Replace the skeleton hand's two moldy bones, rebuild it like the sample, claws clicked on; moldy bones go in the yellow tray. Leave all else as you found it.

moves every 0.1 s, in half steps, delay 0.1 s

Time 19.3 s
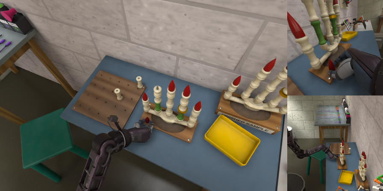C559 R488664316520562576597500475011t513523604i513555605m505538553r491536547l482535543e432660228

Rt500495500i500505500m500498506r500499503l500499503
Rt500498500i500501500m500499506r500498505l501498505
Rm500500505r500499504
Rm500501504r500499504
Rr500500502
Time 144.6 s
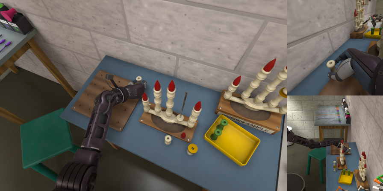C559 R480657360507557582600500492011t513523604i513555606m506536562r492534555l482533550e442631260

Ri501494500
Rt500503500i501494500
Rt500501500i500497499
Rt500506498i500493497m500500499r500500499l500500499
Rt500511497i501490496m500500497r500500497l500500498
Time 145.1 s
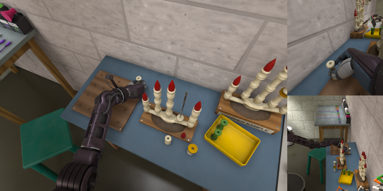C559 R480657360507557582600500492007t513524605i513551606m506536562r492534555l482533550e442631260

Rt501513496i502489496l501500498
R499496498i502489496m500500497l501500498
R498484497m500500497r500500498l501501498
R497466495r500500498
R489442476500502500500m500500497r500500498l500500498
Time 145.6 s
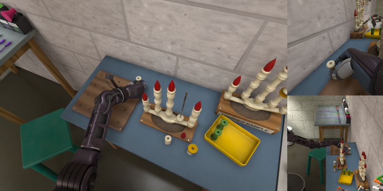C559 R480655360507557582600500492005t513526604i513550605m506537558r492534552l483533547e442631259

R483424453500506500500
R475418430500508500500m500500497r500500498l500500498
R471420416500510500500
R468424408500510500500e486540468
R465422408500510500500m500501499r500501498l500501499e463530477
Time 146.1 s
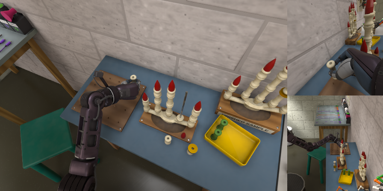C559 R475637346511557581599500486005t513526604i513550605m506537554r492534549l482534545e438643251

R466422410500510500500e412516491
R469420410500512500500e374498502
R481420410500514500500e374478509
R499418412500516500500e396460517
R529422421499516498500m500500499r500501499l500501499e436450526
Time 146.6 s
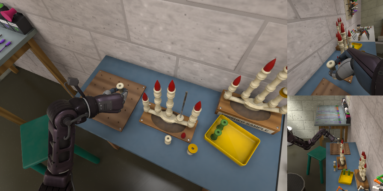C559 R469618323518557580597501477005t513526604i513550605m506538553r492534548l482534544e413641252

R557424433499516498500e474444537
R583434455499514498500e516444545
R597442469500512500500e545446547
R605448478500512500500e565450543
R607448479500512500500
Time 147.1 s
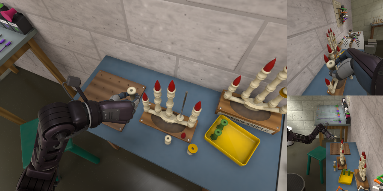C559 R484603311527558577594500467005t513526604i513550605m506538552r492535547l482535543e414630260

R607448479502512499500e568444534
R606450482502512499500e551426533
R595460499502510499500e542426527
R580470519499506498500e545440518
R552488528499504498500
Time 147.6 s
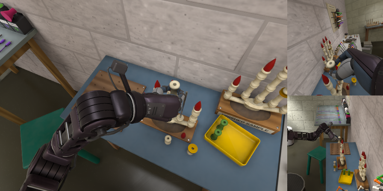C559 R514590308534558574591501458005t513526604i513550605m506538552r492535547l482535543e432611269

R527504526
hold
R498502504
R497498499502500499500
hold
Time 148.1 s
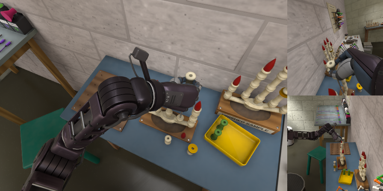C559 R519591313535558574590500457005t513526604i513550605m506538552r492535547l482535543e434610269

hold
R498504497t503512497r499501500
R495510496
R495516496
R498516497
